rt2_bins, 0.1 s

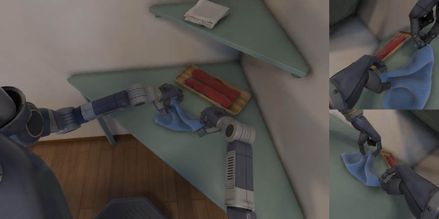R 565 -43 65, 3 24 -97, 65 73 21, 0, tips 15 50 122, 25 62 125, 4 40 121, -10 43 56, -22 42 51. L 567 125 63, 24 -4 -97, -96 14 -24, 37, tips 15 -21 124, 24 -73 126, 6 -73 125, -10 -40 66, -21 -39 59. Base. Camera 144 -233 776, 42 42 -81, 66 -75 -5

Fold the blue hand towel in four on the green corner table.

0 128 128 128 128 128 128 254 128 128 128 128 128 128 128 128 128 128 128 128 128 128 128 128 128 125 128 128 128 155 128 128 128 128 128 128 128 128 128 128 128 128 128 128 128 128 128 128
